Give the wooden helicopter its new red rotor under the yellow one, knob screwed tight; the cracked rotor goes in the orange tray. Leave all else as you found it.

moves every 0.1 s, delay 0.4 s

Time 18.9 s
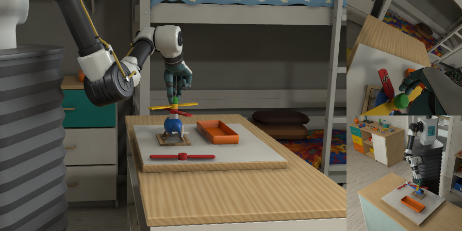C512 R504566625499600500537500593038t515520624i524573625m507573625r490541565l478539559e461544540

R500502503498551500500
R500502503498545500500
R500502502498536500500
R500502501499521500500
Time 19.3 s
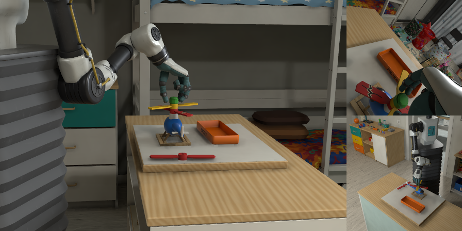C512 R504566625499600501591500541038t515520624i523573626m507573625r490540566l478539559e443546554

hold
hold
hold
R499502503t500504501i500494500m500496501
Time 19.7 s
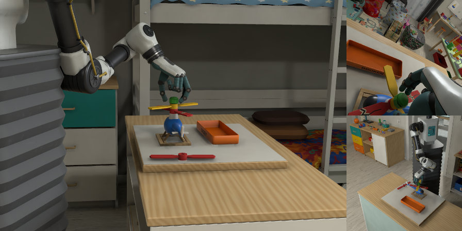C512 R504567626500600500597501477038t515520624i523573626m507573625r490540566l478539559e441541568

hold
R500501503t500504500i500493499m500495500
Rt500505500i500498500m500494500
Rt501507499i500495499m500496499
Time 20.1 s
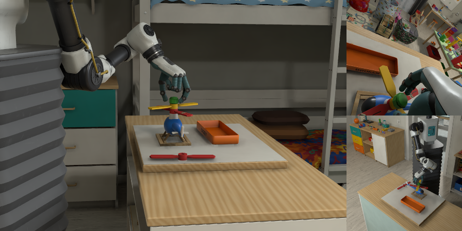C512 R504566625500600500596500471038t515520624i523573626m507573625r490540566l478539559e441540569

Rt502517495i499491497m499493497r500500497l501500498
R499502502500499500500
R499502502500489500500t501515495i499490497m500492497r500500497l501500497
R500501502500476500500t501516496r500500497
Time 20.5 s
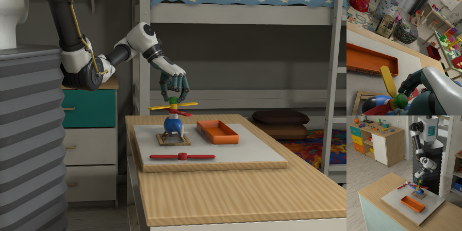C512 R504566626500600500596500471027t515525624i524567626m507568626r490540566l478539559e441540570

R500501501500462500500t501518495i498488497m500491497l501500498
R500501501500453500500r500500497l500500498
R500501501500449499500l500500498
R500501501500449499500t501517495i499490497m500493497r500501497l500500498
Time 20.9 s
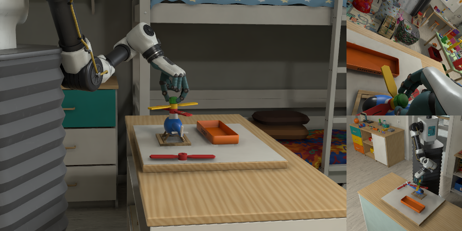C512 R504566626499600500597501477022t515529624i524566625m506566625r490540563l479539557e441541568

R500501502500448500500t500515496i499491498m500494498l500501498
R500501502500447500500t500513496m500495498r500501498l500501498
R500501502500448500500t500512497i499492498r500501498
R500501502500448501500t500510497i499493498m500496498l500501499
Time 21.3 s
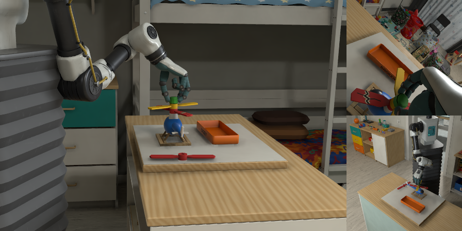C512 R504566625500600500592500540022t515528624i524565625m506565625r490540560l479540554e443546555

R500502502500448501500t500509498m500496499r499501499l500501499
R501502502500448501500i499494498r499501499l500501499
R502502502500449501500r500502499
R502501502500448501500
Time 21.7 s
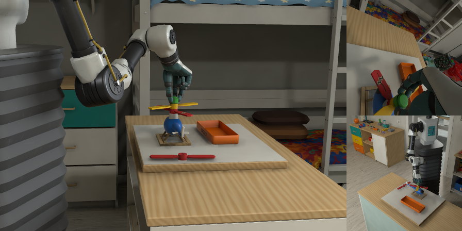C512 R504566625501600500547500588022t515528624i524565626m506565625r490541558l478540552e460545540

R502501502500448501500
R503502502500449500500
R502502503500456500500
R501501503500465500500
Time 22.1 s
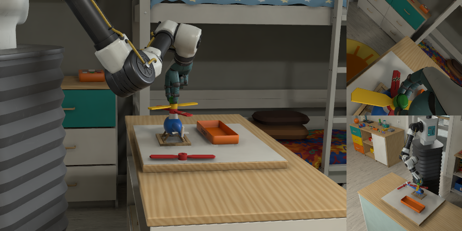C512 R504566625501600500463500593023t515527624i524565625m506566625r490542556l478542551e478536540

R501501502500479500500
hold
hold
hold
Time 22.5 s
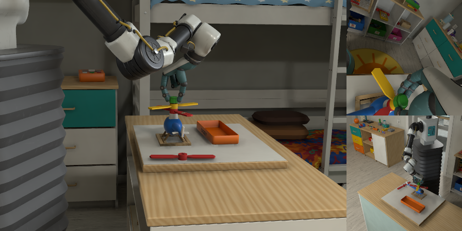C512 R504566625500600501411500545023t515528624i524565625m506566625r490543556l478542551e481528558

hold
hold
R501502504
R502502504
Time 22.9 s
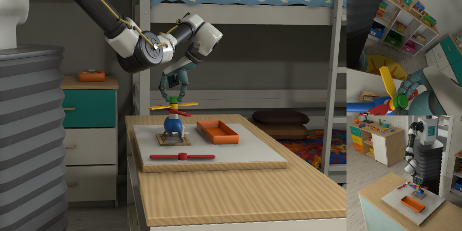C512 R504566625500600501404500528023t515528624i524565625m506566625r490543556l478542551e480526564

hold
hold
hold
R501501502500501500500t500505499i499497499m500498499
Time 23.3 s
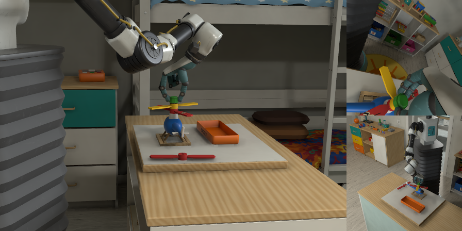C512 R504566625500600501404500528023t515528624i524565625m506566625r490543556l478542551e480526564

R501501502500504500500t500501500i500499500m500499500
R501501502499514500500t500498500i500502500m500502500
R501501502499526500500t500496500i500504500m500504500
R500502502500539500500t500494500i500507500m500507500r500499502l500499501
R500502501500548500500m500506500r500498504l500499504
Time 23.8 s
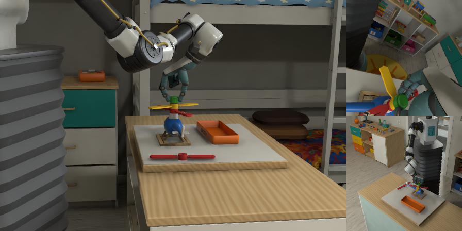C512 R505566626500600501404500528023t515527624i524565625m506566625r490543556l478542551e481526564

R499502502501551500500t500498500i499504500m500503500r500497505l500499503
R499502503501552500500i499501500r500499506l501499505
R498503504500552500500m500499500
R498503504500552500500r500500503l500500503
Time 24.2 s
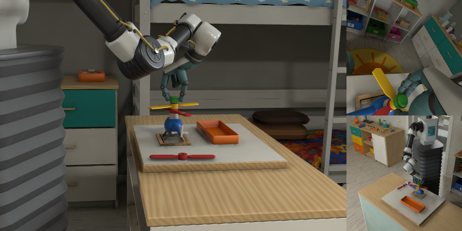C512 R505566625500600500420501561032t515523624i524570625m506570625r490543556l478541551e482530553

R499502504500552499500r500500502l500500502
R500502503500552499500r500500502
R501503502500552499500
R501503501499552499500l500500501
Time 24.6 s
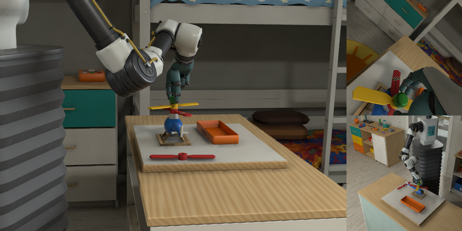C512 R504566625500600499484500599037t515521624i524573625m506573626r490541563l479540556e475537538

R500503502499553499500
R500503502498553500500
R500503503498552500500l501499501
R500503503498550500500
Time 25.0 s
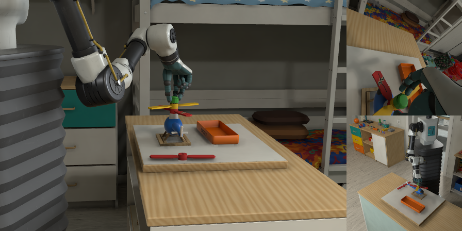C512 R504565626499600501556500583037t515521624i524573625m506573625r490541565l478540558e455546543

R499503502499544500500
R499502502499534499500
R500502502499519500500
R500502502499507500500
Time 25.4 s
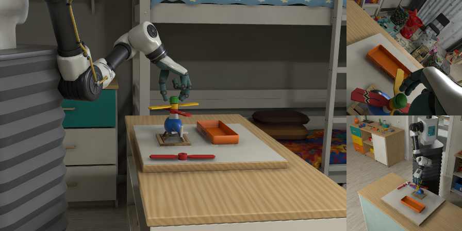C512 R504565626499600501598501521037t515521624i524573625m506573625r490541566l478540559e442545559

hold
hold
hold
hold
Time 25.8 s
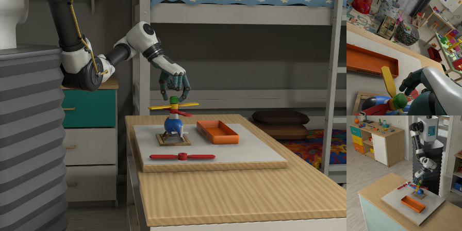C512 R504566626500600500596500472037t515521624i524573625m506573625r490541566l479539560e441540570

R499502502
hold
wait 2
Rt500505500i500495500m500495500
R500502503
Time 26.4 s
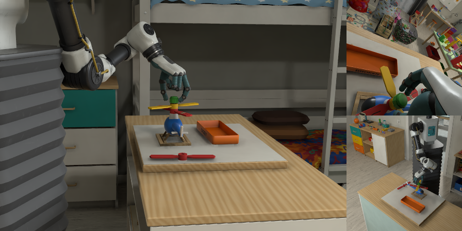C512 R504566626500600500596500471037t515521624i524573625m506573625r490541566l479539560e441540570

Rt500505500i500495500m500494500
Rt500504500i500496500m500496500
Rt501508498i500495499m500496498l500500499
Rt502517495i499491497m499492496r500500497l500500497
R499502502500493500500t502520493i499490497m499490496l501500497
R499501502500481500500t502518494m500491497r500500497
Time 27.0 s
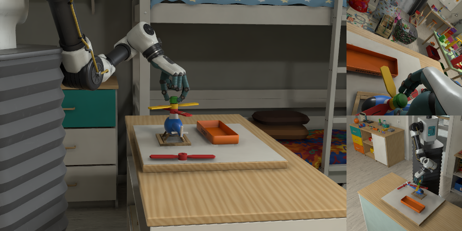C512 R504566626500600500596500471027t515526624i524568626m506568626r490541566l479539560e441540570

R500501502500468500500t501519494i498489497m500489497r499500497l501501497
R500501501500457500500
R500501501500450500500t501518494m500490496r500500497l500500498
R500501501500448500500t501517495i499490498m500492497r500501497l500500498
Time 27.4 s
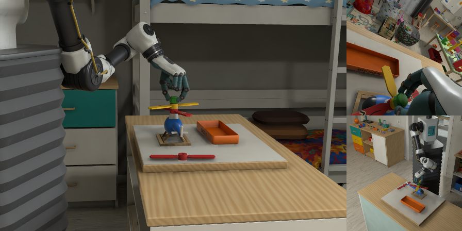C512 R504566626500600500598500478022t515530623i524566625m506566625r491541563l479539557e441540569

R500501501500448500500t500515496i499492498m500493497l500500498
R500501502500448500500t500513496r500501497l500501498
R500502502500448500500t499512497i499493498m500494498
R500502502500448500500t499511497i499494498m500495498r500501498l500501499
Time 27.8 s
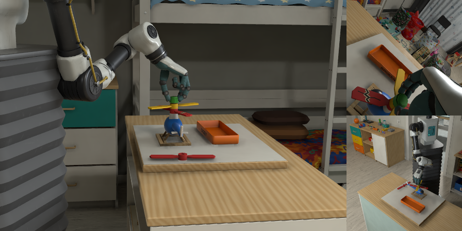C512 R504566626500600500591500541022t516529624i523566625m506565625r490541560l479540554e442545557

R500501502500448501500t499510498i499495499l500501499
R501502502499448501500m500496499r499501499
R502502502499448501500l500501499
R502502502500449501500
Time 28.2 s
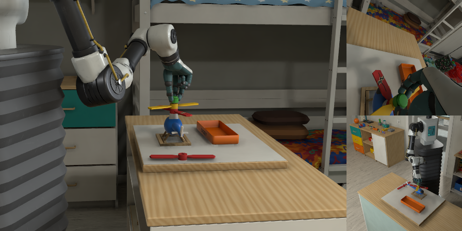C512 R504566626501600500536500593022t515528624i524566625m506565625r490542557l479540552e458545542

R503502502500449501500t500509498r500501500
R503502502500448500500t500508498i500496499
R502502503500453500500t500507498m500496499
R501502503500460500500m500497499
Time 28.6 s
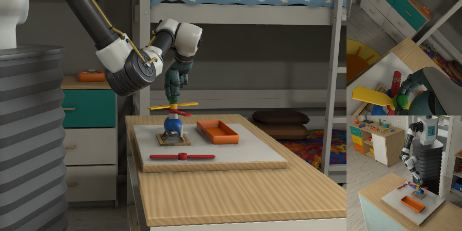C512 R504565626501600500461501592023t514528624i523566625m506566625r490543556l478542551e477536540

R501502502500474500500t500506498i499497499
R501502502500488500500t500507498l500500501
Rt501509498i499496499m500496498
Rt501512497i499494498m500495498
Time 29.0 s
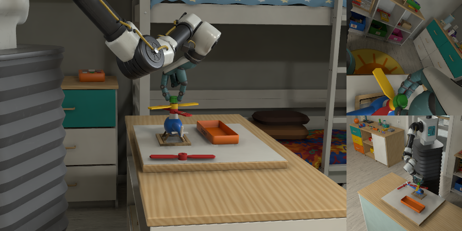C512 R504565626500600500410500544023t514528624i524566625m506566625r490543556l478542551e481529557

Rt501515496i499493498m500494497l501500500
Ri499492498m500493498
Rt501516496
R502502503i499492498m500492498
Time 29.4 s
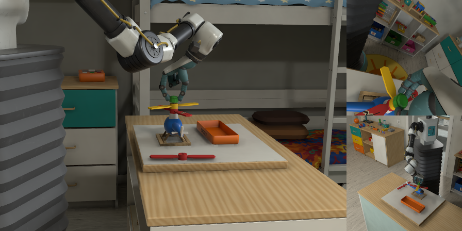C512 R504565626500600500404500528023t515528624i523566625m506566625r490543556l478542551e481526565

hold
Rt501514496m500493497
Rt500512497i499493499m500494498
Rt500510497i499494498m500495498
Rt500507498i499496499m500496499
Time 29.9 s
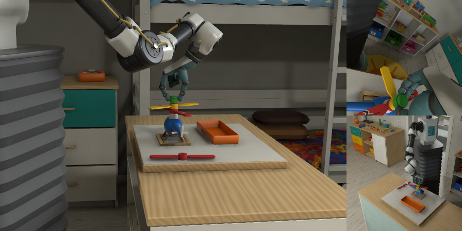C512 R505565626500600500404500528022t515529624i524566625m506565625r490543556l478542551e480525565

R501502503500501500500t500502499i500499499m500499499
R501502503500504500500t500499500i500501500m500501500
R501502502500514500500t500497500i500503500m500503500
R501502502500527500500t500496500i500505500m500505500
R500502502500539500500t501494500i500507500m500507500r500498503l501498502
R500502502500548500500i500506500m500504500r500499503l500499503
R499502502500551500500i500502500r500498506l501498505
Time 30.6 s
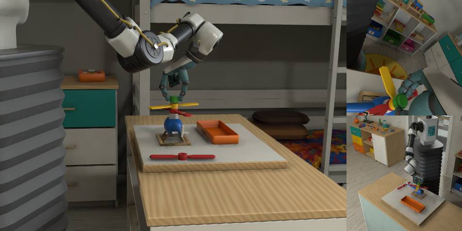C512 R505565626500600500405500532025t514527624i524567625m506567625r490543556l478542551e481526564

R499502503500551500500t500499500i500499500r500499504l500499504
R499502504500552500500
R499502504501553500500r500500502l500500502
R499502503501552499500r500500502
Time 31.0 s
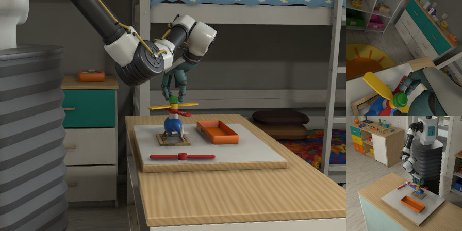C512 R505565625500600500440500580038t515521624i524575625m506573625r490542559l478541554e482531548

R500502503500552499500r500500502l500500502
R500503503499553499500r500500502
R500503502499553499500l501500501
R500503502499553500500r500499501
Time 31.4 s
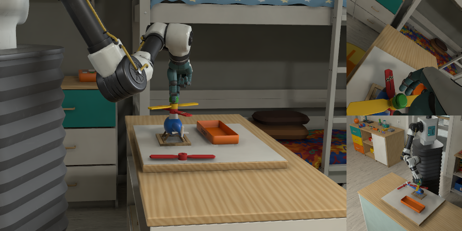C512 R504565626499600500512500599038t515520624i524573625m506573625r490541563l478539557e472540537

R500503502499553500500
R500503502498553500500
R500503502498551500500
R500502503498544500500
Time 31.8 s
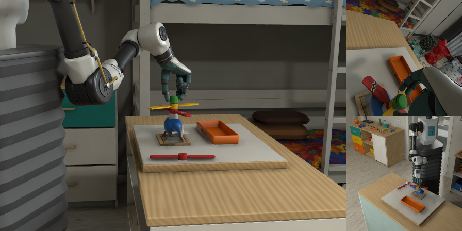C512 R504565626500600501578500563038t515520624i524573625m506573625r490541565l479539559e450546547

R499502503499534500500
R499502502499519500500
R500502501499507500500
hold
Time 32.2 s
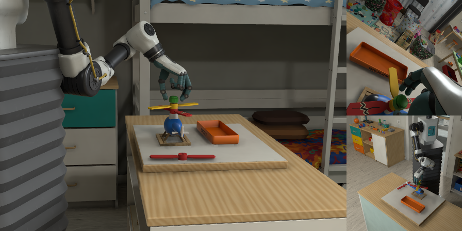C512 R504565626500600501600500493038t515520624i524573625m506573625r490540566l479540559e441543563

R500502502
Rt500504500i500495500m500495500
R499502503
Rt500504500i500495500m500495500
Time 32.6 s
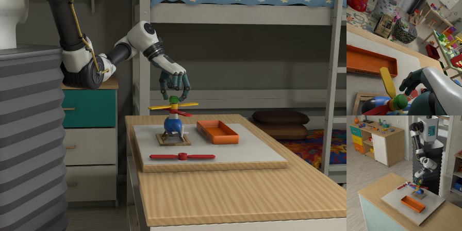C512 R504565626500600500595500469038t515520624i524573625m506573625r490540566l479540559e441540570

R499502502t500503500i500495500m500495500
Rt500503500
Rt500503500i500498500m500499499
Rt500499500m500498499
